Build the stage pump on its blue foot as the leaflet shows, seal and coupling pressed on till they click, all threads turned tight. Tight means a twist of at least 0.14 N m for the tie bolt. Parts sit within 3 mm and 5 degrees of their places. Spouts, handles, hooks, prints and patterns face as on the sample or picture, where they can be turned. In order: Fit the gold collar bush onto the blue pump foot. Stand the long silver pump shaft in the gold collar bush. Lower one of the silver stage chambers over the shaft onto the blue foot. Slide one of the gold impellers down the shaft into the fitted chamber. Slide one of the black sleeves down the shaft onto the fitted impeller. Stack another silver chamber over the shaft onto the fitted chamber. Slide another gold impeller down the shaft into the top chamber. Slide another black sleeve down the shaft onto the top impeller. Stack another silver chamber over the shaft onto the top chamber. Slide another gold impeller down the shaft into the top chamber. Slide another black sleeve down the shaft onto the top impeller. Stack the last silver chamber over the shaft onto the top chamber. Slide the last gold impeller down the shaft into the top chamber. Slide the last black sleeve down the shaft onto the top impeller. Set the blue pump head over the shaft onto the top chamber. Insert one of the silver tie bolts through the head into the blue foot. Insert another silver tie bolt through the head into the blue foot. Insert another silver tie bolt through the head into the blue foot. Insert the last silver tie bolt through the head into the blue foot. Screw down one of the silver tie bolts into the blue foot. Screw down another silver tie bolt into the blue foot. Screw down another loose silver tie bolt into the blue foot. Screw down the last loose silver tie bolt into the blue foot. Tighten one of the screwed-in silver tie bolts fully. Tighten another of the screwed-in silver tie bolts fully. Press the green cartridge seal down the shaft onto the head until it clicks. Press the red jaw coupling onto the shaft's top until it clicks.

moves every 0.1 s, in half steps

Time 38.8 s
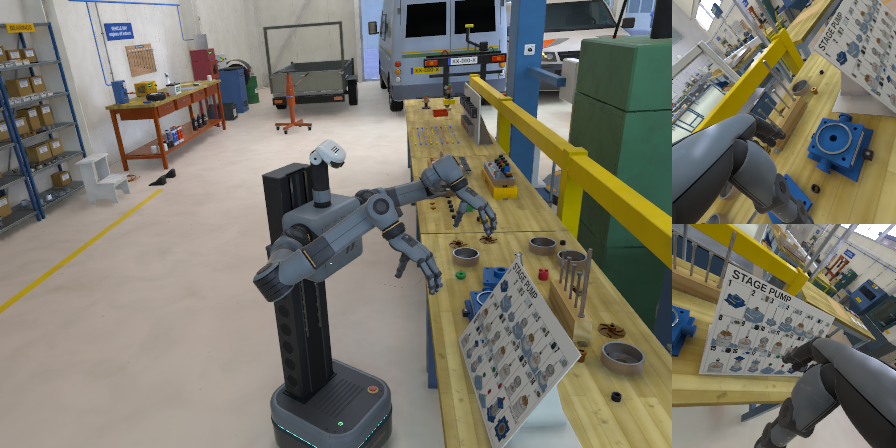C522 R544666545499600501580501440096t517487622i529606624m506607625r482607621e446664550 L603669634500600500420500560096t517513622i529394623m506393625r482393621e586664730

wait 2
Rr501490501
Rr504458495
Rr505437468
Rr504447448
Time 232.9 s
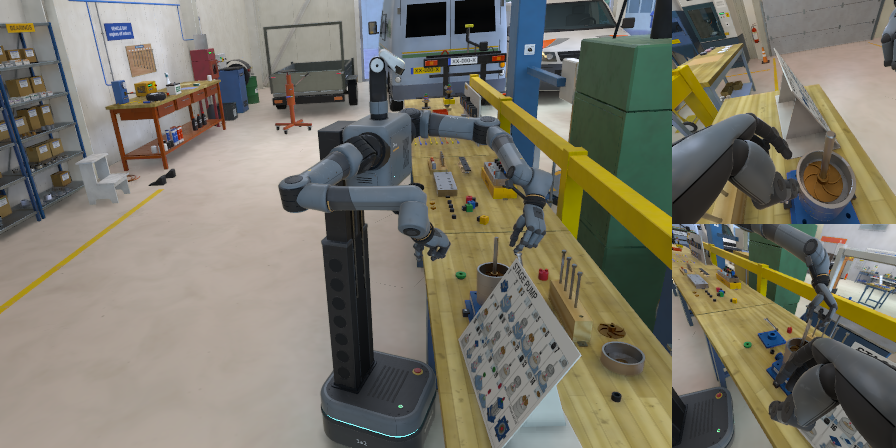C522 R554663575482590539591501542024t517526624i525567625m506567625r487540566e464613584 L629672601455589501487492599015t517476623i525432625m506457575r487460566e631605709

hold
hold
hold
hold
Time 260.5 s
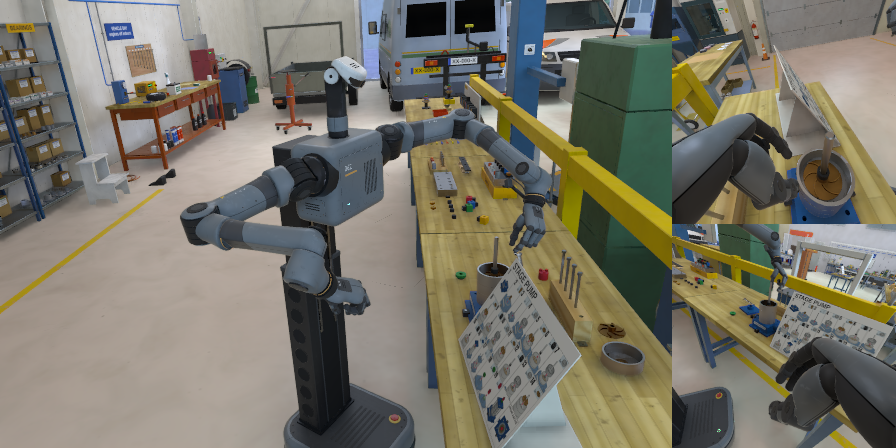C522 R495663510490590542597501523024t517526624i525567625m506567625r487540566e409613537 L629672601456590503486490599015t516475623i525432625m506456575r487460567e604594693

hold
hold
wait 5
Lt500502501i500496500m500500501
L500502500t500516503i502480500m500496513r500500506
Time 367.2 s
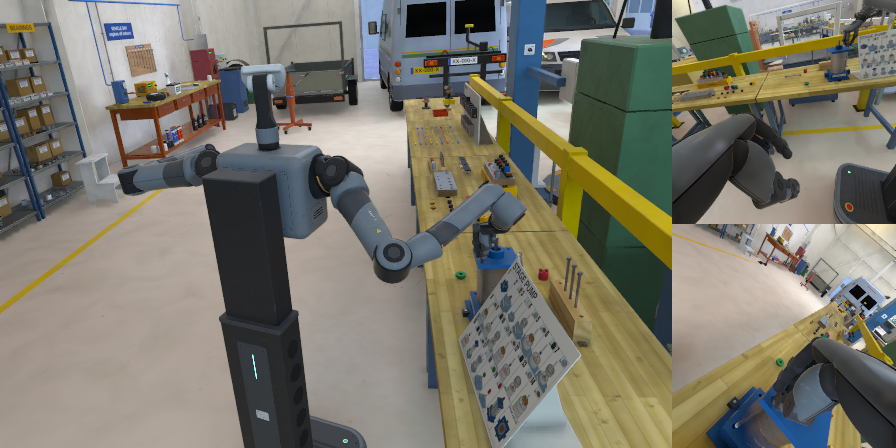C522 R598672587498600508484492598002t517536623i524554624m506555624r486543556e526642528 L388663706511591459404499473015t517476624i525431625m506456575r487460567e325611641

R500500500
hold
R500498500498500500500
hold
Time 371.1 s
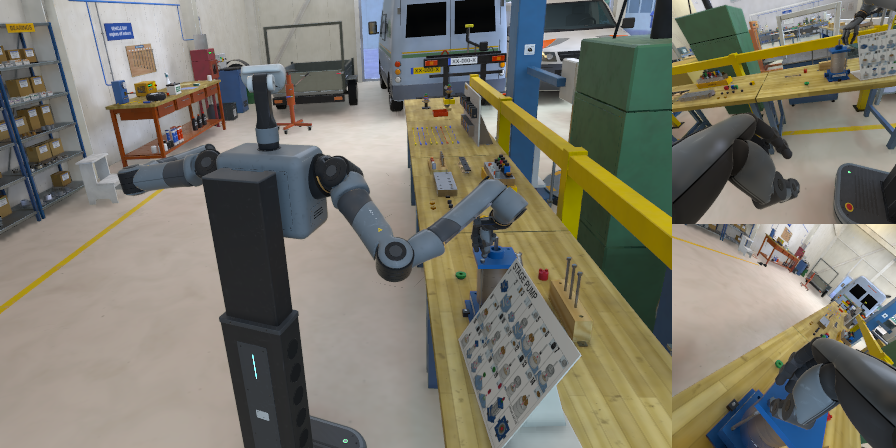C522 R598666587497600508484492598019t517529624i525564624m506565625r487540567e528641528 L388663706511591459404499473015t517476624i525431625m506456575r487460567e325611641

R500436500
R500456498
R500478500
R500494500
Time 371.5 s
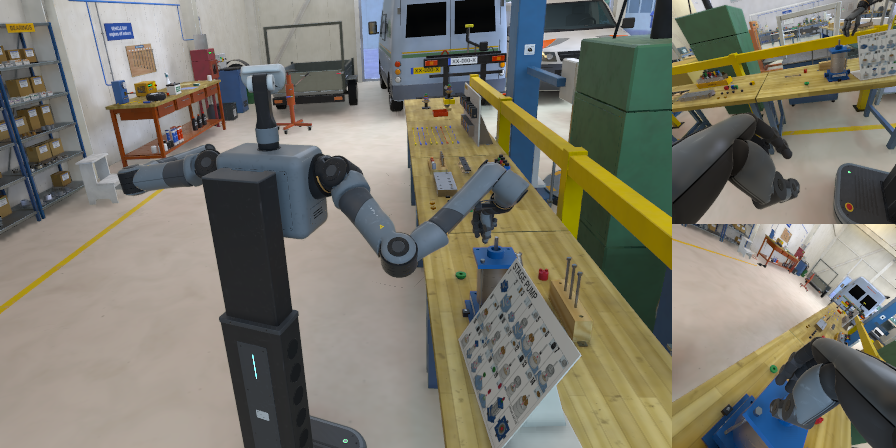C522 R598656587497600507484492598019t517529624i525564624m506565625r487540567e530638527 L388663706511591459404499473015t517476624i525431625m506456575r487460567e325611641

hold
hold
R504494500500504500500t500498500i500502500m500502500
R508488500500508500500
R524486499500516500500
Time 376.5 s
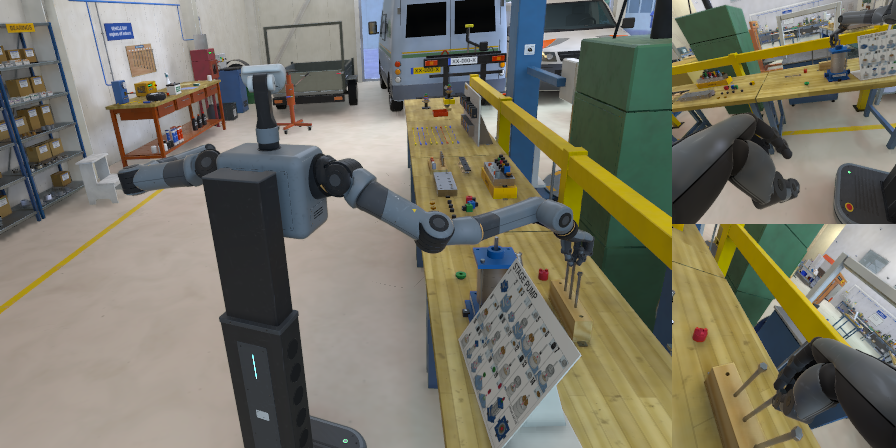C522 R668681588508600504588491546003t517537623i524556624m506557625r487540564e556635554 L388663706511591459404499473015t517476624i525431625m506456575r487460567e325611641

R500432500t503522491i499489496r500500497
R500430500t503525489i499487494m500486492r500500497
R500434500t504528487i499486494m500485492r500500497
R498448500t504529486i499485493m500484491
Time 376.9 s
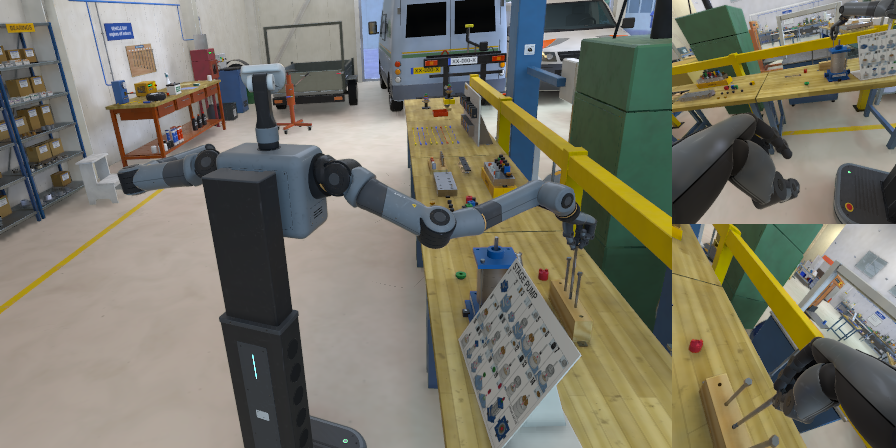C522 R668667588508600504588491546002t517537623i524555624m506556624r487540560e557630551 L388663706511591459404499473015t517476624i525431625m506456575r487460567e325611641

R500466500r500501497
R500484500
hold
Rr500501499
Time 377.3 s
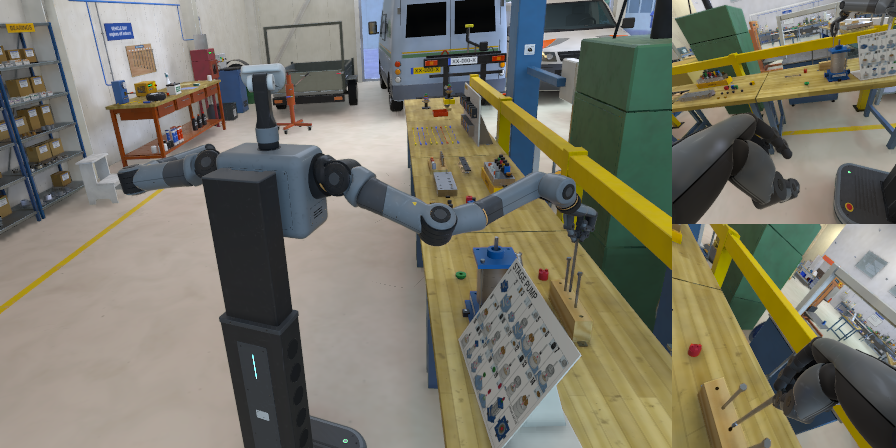C522 R668662588508600504588491546002t517538623i524556624m506556624r487541557e558629551 L388663706511591459404499473015t517476624i525431625m506456575r487460567e325611641

hold
hold
R498490500
R500478500
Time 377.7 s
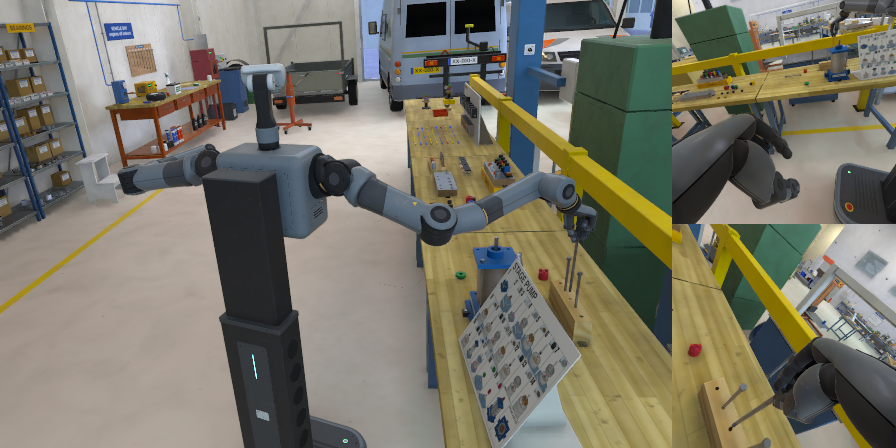C522 R668662588508600504588491546002t517538623i524556624m506556624r487542557e558629551 L388663706511591459404499473015t517476624i525431625m506456575r487460567e325611641

R500456500
R500436500
R498414500
R498398500
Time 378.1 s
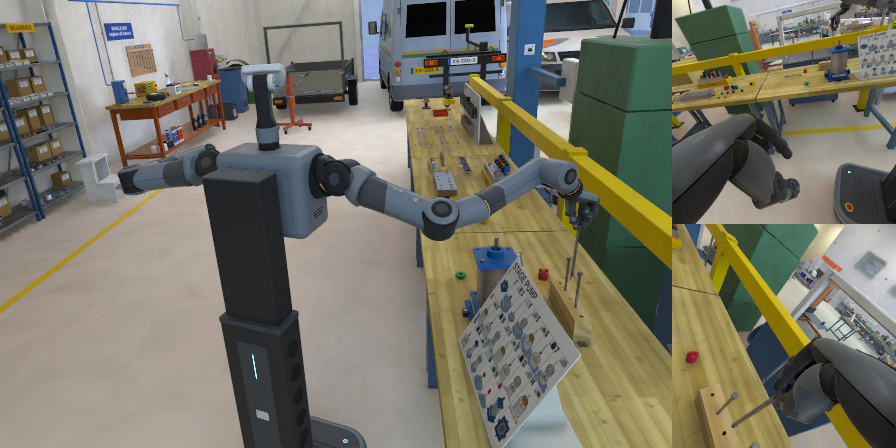C522 R668649588508600504588491546002t517538623i524556624m506556624r487542557e559624550 L388663706511591459404499473015t517476624i525431625m506456575r487460567e325611641

R498388500
R498386502e516442505
R498388502500502500500
R494394502498504500500
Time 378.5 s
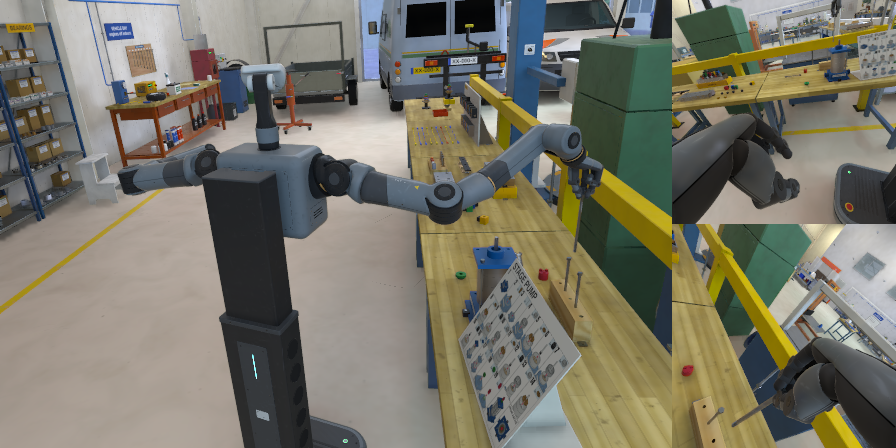C522 R668625588509600504588490546002t517538623i524556624m506556624r487542557e563612551 L388663706511591459404499473015t517476624i525431625m506456575r487460567e325611641

R480414507498508500500
R465438514500512500500t503528487m500484491r500501500
R445470523500518500500
R428494530500524502500
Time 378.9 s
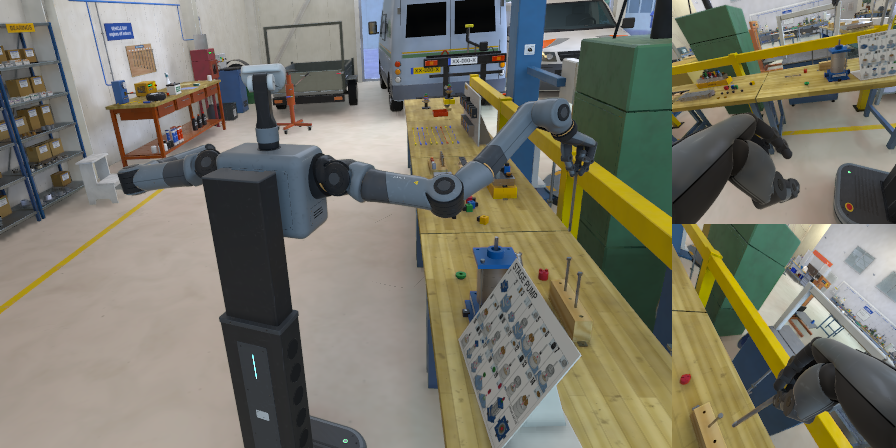C522 R660611591509600503592490538002t516538623i524555624m506556624r486543557e562610550 L388663706511591459404499473015t517476624i525431625m506456575r487460567e325611641

R414516535500530502500
R404530540500534500500e470548468
R400538542500536500500e470542470
R400538542500534502500e477532479
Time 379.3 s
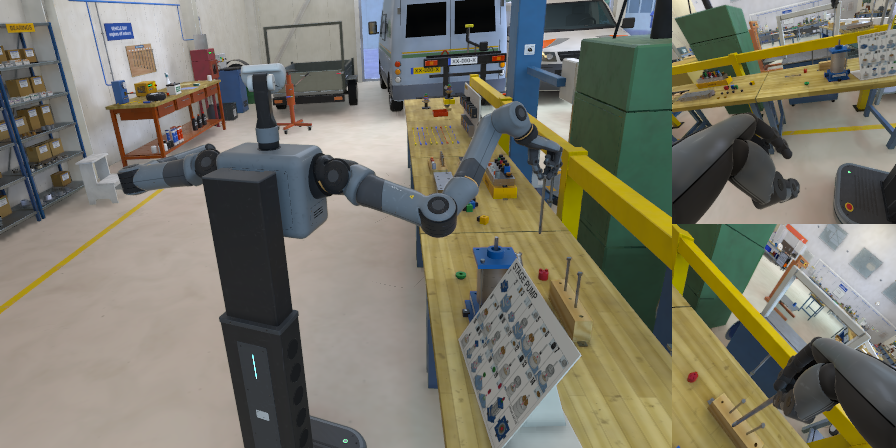C522 R641616599510599501598490514002t516538623i524555624m506556624r486543557e556621543 L388663706511591459404499473015t517476624i525431625m506456575r487460567e325611641

R408538539500532502500
R420536535500528502500
R437534528500520502500
R455528519500514502500
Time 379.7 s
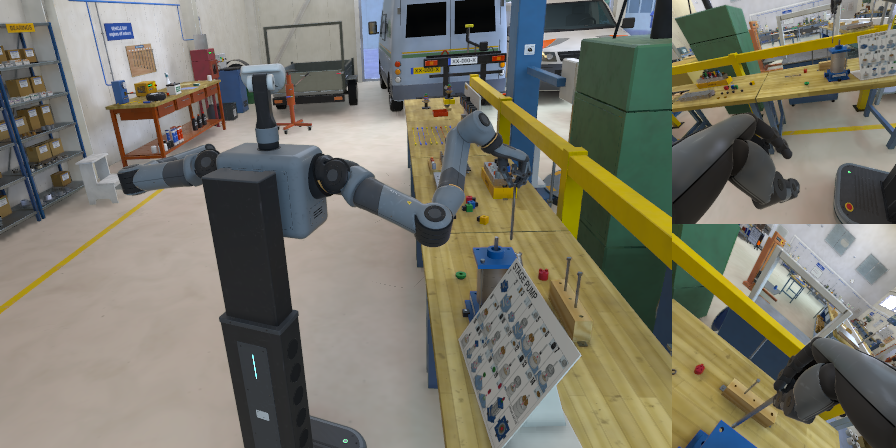C522 R624624606511599499599489494002t516538623i524555624m506556624r486543557e554625542 L388663706511591459404499473015t517476624i525431625m506456575r487460567e325611641

R477522511500508502500i499486494m500483490
R490516505498504502500
R498510502
R500506500
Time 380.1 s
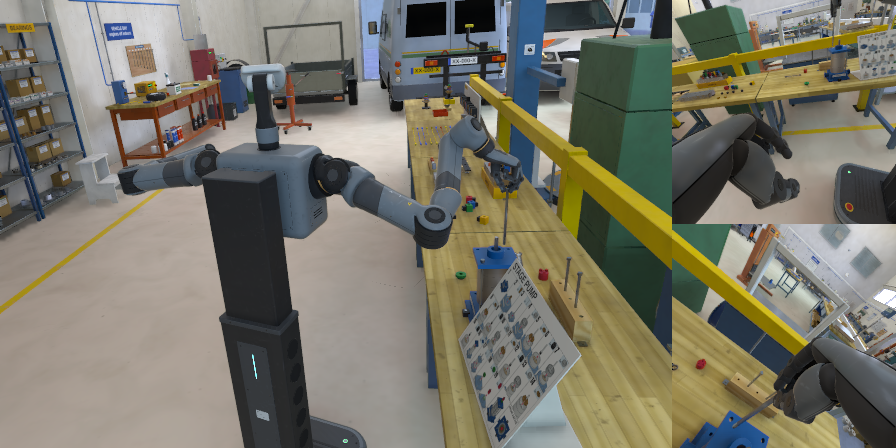C522 R621627608510599498599490490002t516538623i524555624m506556624r486543557e553626542 L388663706511591459404499473015t517476624i525431625m506456575r487460567e325611641

hold
hold
hold
R502500502
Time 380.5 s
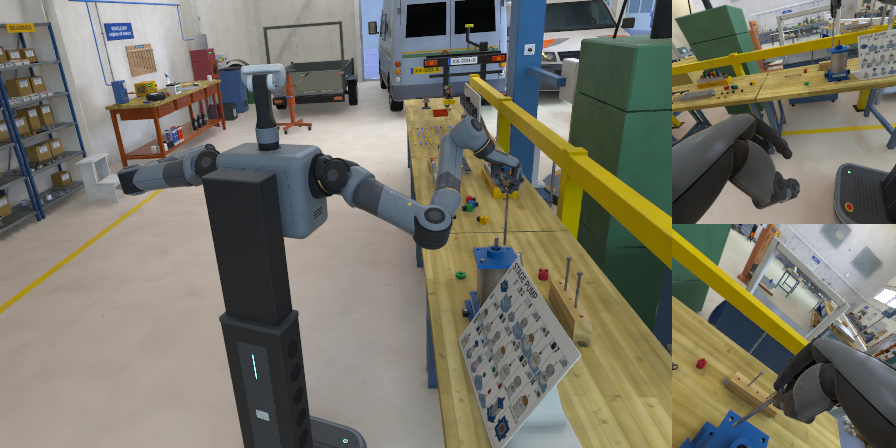C522 R621628608510600498599490490002t516538623i524555624m506556624r486543557e553627542 L388663706511591459404499473015t517476624i525431625m506456575r487460567e325611641

R504504504
R510506507
R514508507
R514510507t504527488
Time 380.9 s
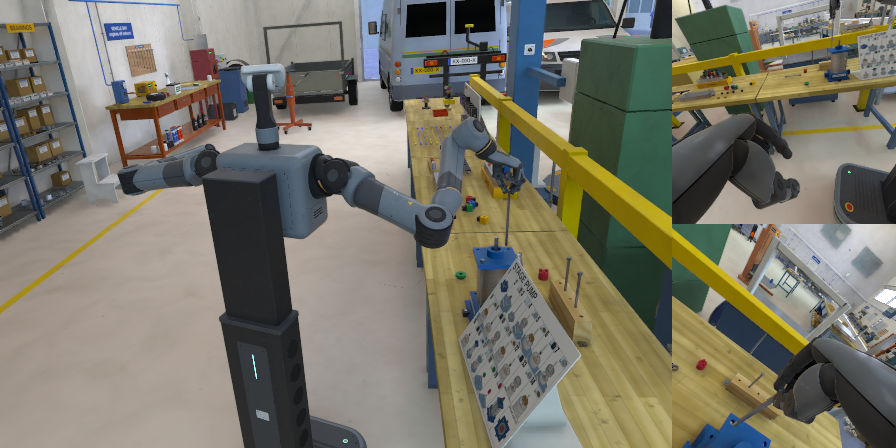C522 R623629609509600498599490490002t516538623i524555624m506556624r486543557e554626542 L388663706511591459404499473015t517476624i525431625m506456575r487460567e325611641

R510510507
R506510504e500496496
R502510500
R500510500
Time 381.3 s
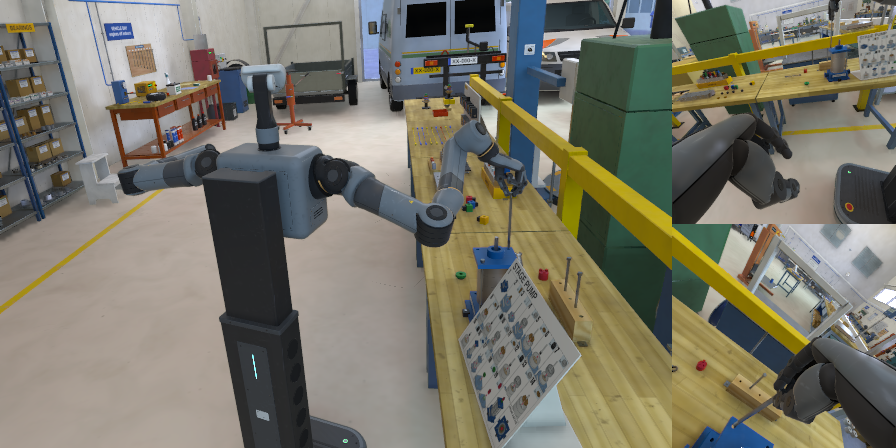C522 R624631610509600498599490490002t517537623i524555624m506556624r486543557e554626542 L388663706511591459404499473015t517476624i525431625m506456575r487460567e325611641

R500508500
R500506500
R500504500
hold
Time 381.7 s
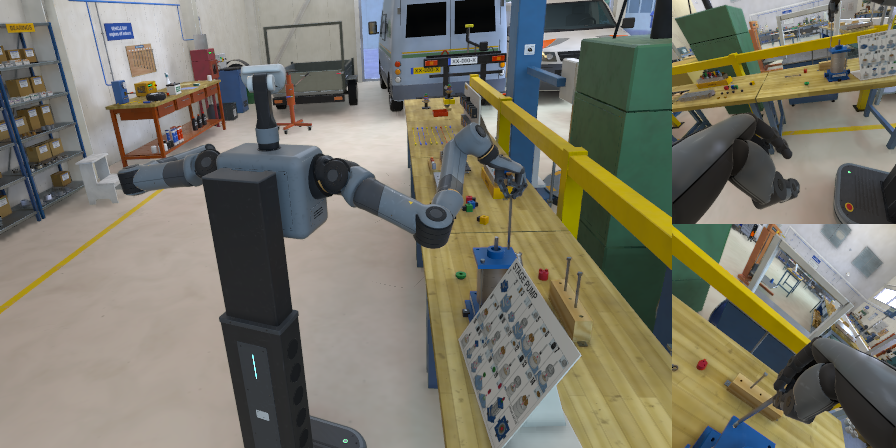C522 R624633610509600498599490490002t517537623i524555624m506556624r486543557e554626542 L388663706511591459404499473015t517476624i525431625m506456575r487460567e325611641

hold
hold
R500502500502500500500
R500510498
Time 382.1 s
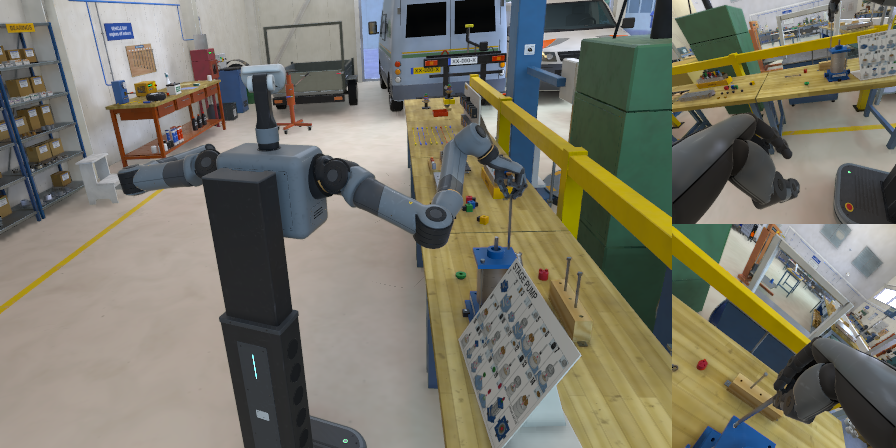C522 R624633610509600498599490490002t517537623i524555624m506556624r486543557e553626542 L388663706511591459404499473015t517476624i525431625m506456575r487460567e325611641

R500524498
R500542498
R500562498502500500500
R500578498e475520483
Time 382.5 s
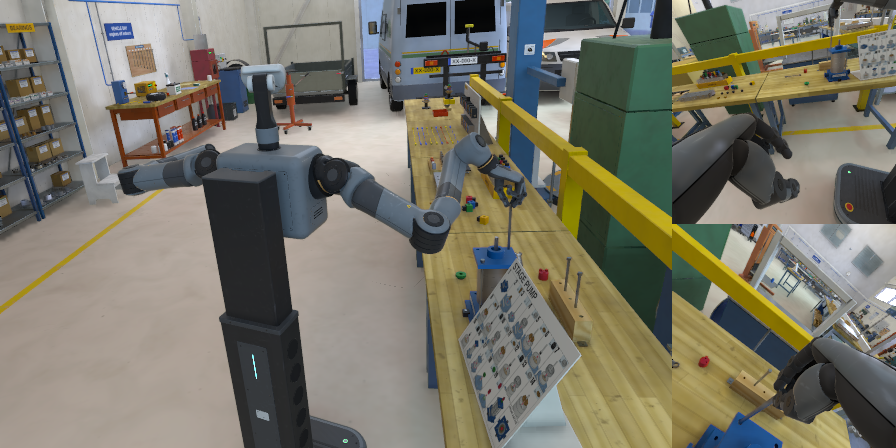C522 R624642610510600499599490490002t517537623i524555624m506556624r486543557e550630540 L388663706511591459404499473015t517476624i525431625m506456575r487460567e325611641

R498586498e475518483
R500588498e479518489
R500582500
R500572500
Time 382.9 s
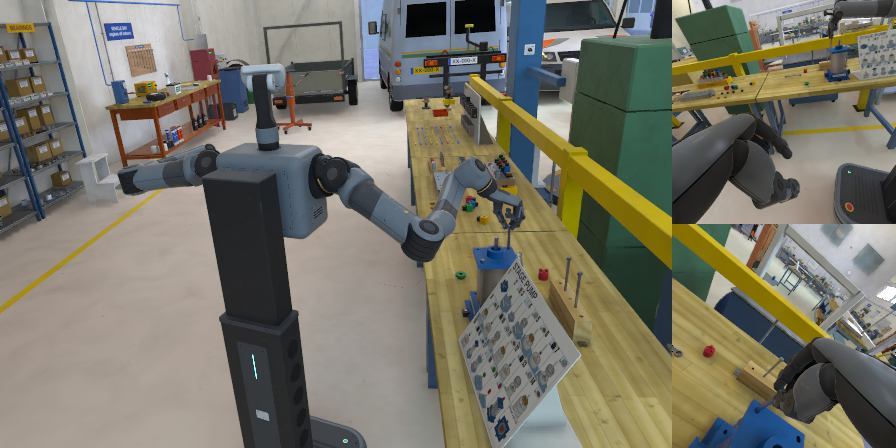C522 R624660609510600499599490490002t517537623i524555624m506556624r486543557e546634538 L388663706511591459404499473015t517476624i525431625m506456575r487460567e325611641

R500552500
R498534500m500482490
R498518500
R500510500
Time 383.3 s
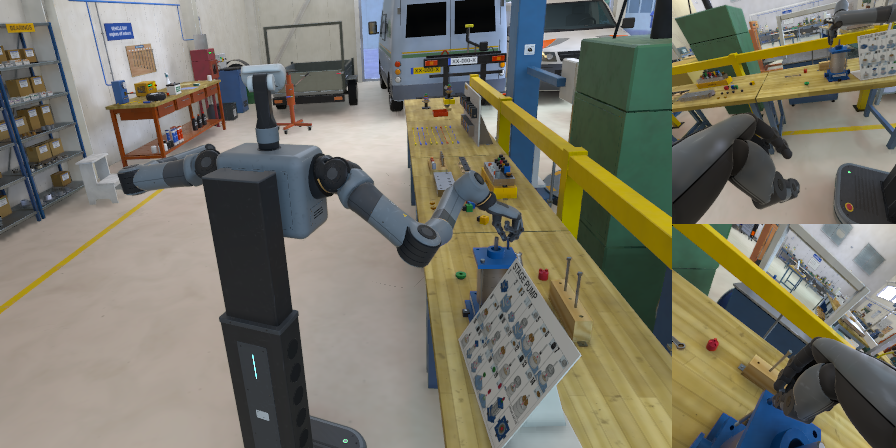C522 R624669609510600499599490490002t517537623i524555624m506556624r486543557e544637537 L388663706511591459404499473015t517476624i525431625m506456575r487460567e325611641

hold
hold
hold
R498500500
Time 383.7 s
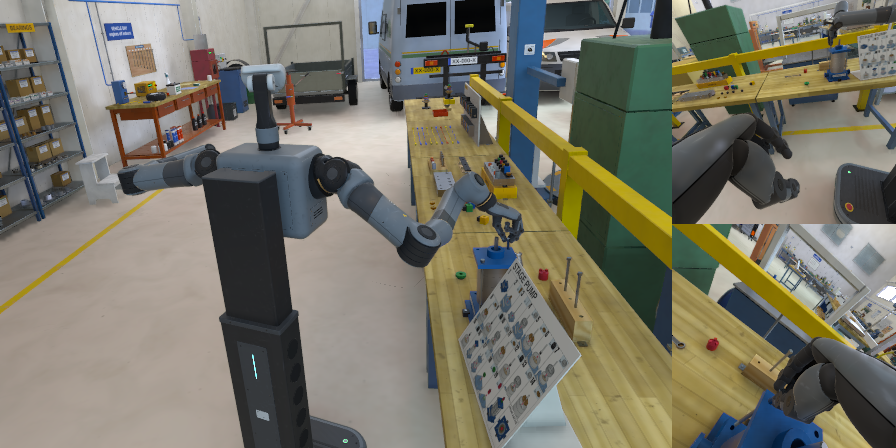C522 R624670609510600499599490490002t517537623i524555624m506556624r486543557e544637538 L388663706511591459404499473015t517476624i525431625m506456575r487460567e325611641

R498504500
R500508500
R500512500500500502500
R500512500
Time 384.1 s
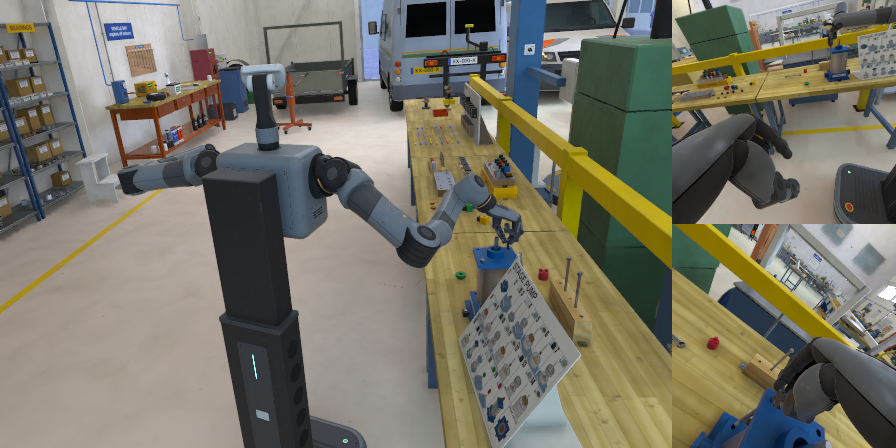C522 R624671609509600499599491490002t517537623i524555624m506556624r486543557e544637538 L388663706511591459404499473015t517476624i525431625m506456575r487460567e325611641

R500510500
R500510500
R500508500
R500506500
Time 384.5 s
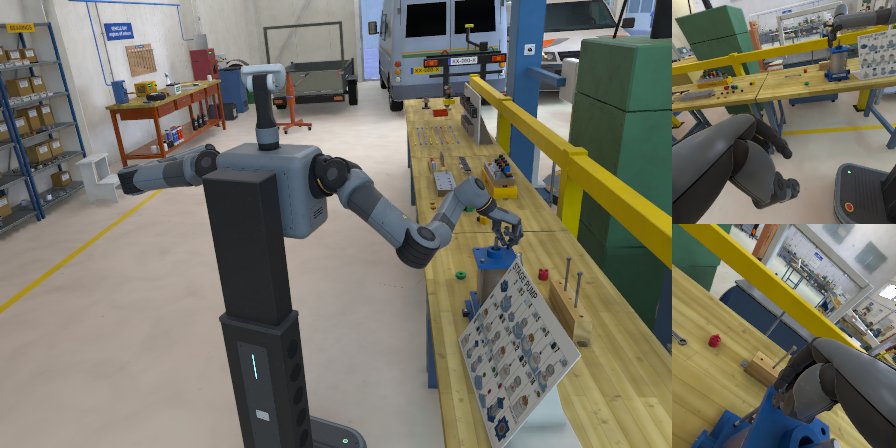C522 R624674609509600499599491490002t517537623i524555624m506556624r486543557e543638538 L388663706511591459404499473015t517476624i525431625m506456575r487460567e325611641

hold
hold
hold
R500502498t505534483i499482492m500480487e502494496
Rt505535481i499482491m500479486
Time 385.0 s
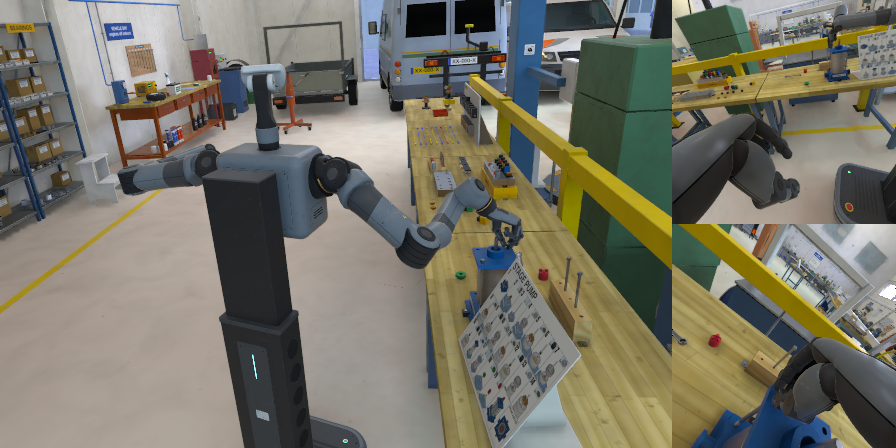C522 R624674609509600499599491490001t517537623i524555624m506556624r486543557e543638538 L388663706511591459404499473015t517476624i525431625m506456575r487460567e325611641

R500504500
R500504502t504528487i499486493m500484490
Rt501510497i500495498m500494497
Rt500499500i500501500m500501500
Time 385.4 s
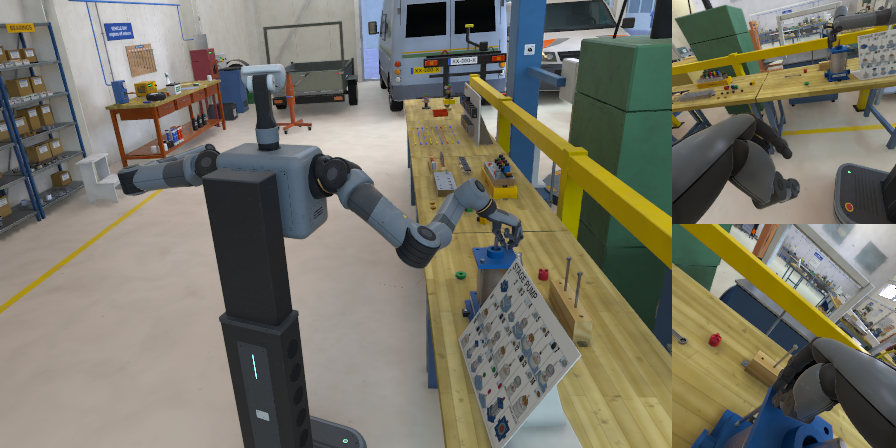C522 R624675609509600499599491490002t517537623i524556624m506556624r486543557e543637538 L388663706511591459404499473015t517476624i525431625m506456575r487460567e325611641

R498500498t500499500i500501500m500501500
Rt500499500i500502500m500501500
Rt500498500i500502500m500501500
Rt500495500i501505500m500505500r500499501
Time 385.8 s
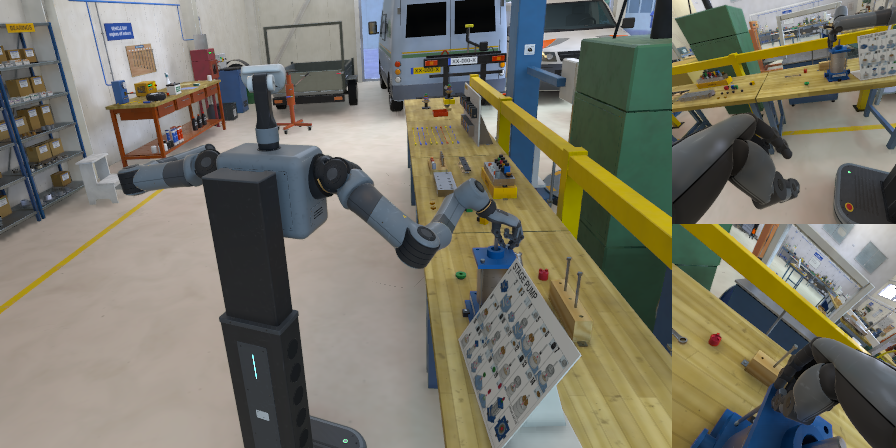C522 R624675609509600499599491490007t517535623i525558624m506559624r486543557e543637537 L388663706511591459404499473015t517476624i525431625m506456575r487460567e325611641

Rt500493500i501507501m500506500r500499505
Ri501507500m500507500r500497507
Ri501506500m500505500r500498507
Rt500498500i500501500m500501500r500499505
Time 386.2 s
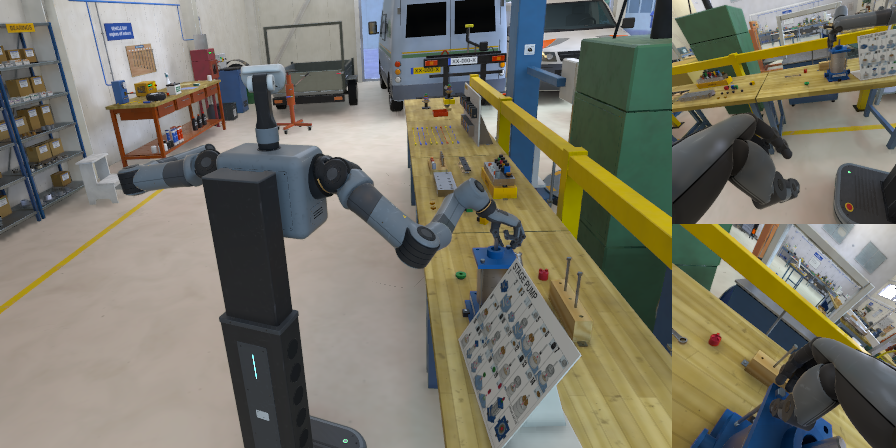C522 R624675609509600499599491490021t517528623i525566624m506566624r487540563e543637537 L388663706511591459404499473015t517476624i525431625m506456575r487460567e325611641

R500498500m500499500r500500503
R500492500t500501500i500498500m500498500
R500476500r500500501
R500458500
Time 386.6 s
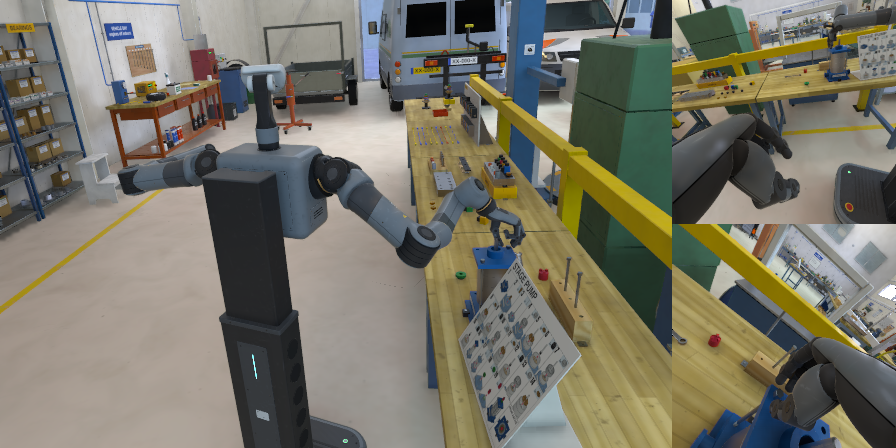C522 R624673609509600499599491490020t517529623i525565624m506565624r487540566e543637537 L388663706511591459404499473015t517476624i525431625m506456575r487460567e325611641

R500438500
R500426500e514480501
R500436500e514480501
R500456500
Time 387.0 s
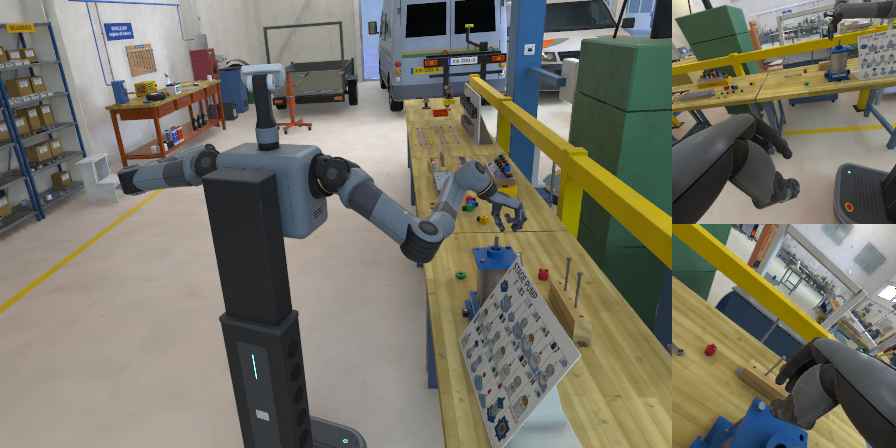C522 R624659609509600500599491490019t517529623i525565624m506564624r487540566e546634538 L388663706511591459404499473015t517476624i525431625m506456575r487460567e325611641

R500478500
hold
hold
hold
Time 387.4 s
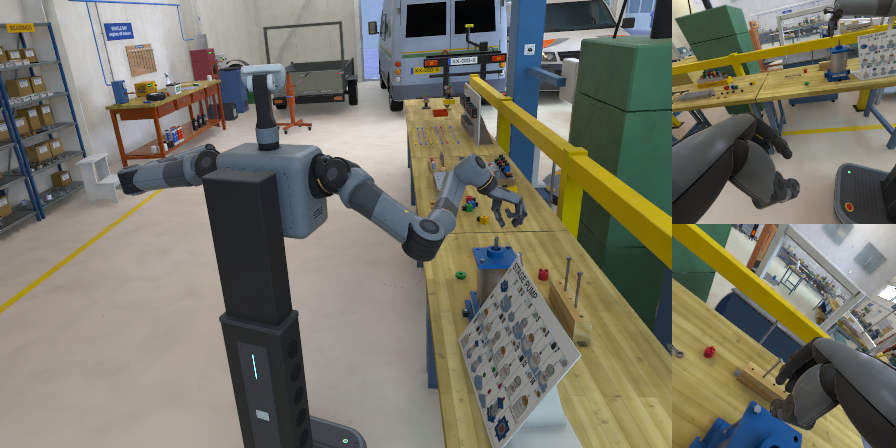C522 R624656609509600499599491490019t517529623i525565624m506564624r487540566e547633538 L388663706511591459404499473015t517476624i525431625m506456575r487460567e325611641

R510504497500496500500t500498500i500502500m500502500
R520508493500492500500
R539514488500486500500
R557520483500480500500
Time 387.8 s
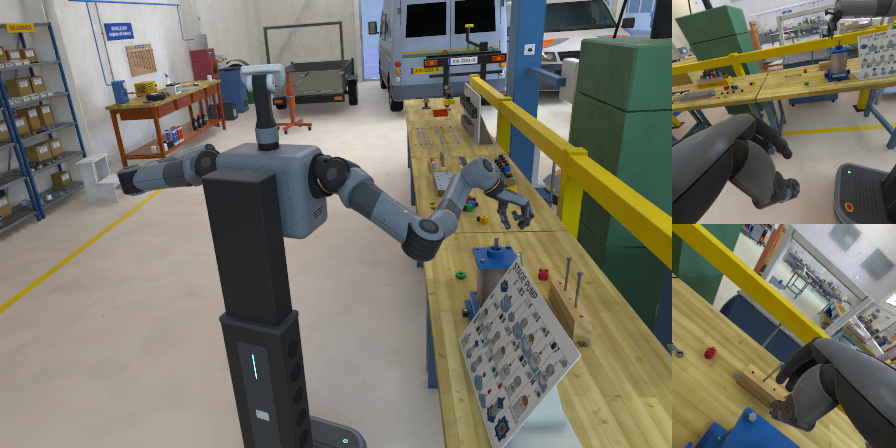C522 R630658608508600500600492498022t517527623i525567624m506566624r487540566e547633538 L388663706511591459404499473015t517476624i525431625m506456575r487460567e325611641

R573524478500474500500
R581530475500472500500e512486505
R585530475500470498500e517482509
R585530475500468498500e523484517
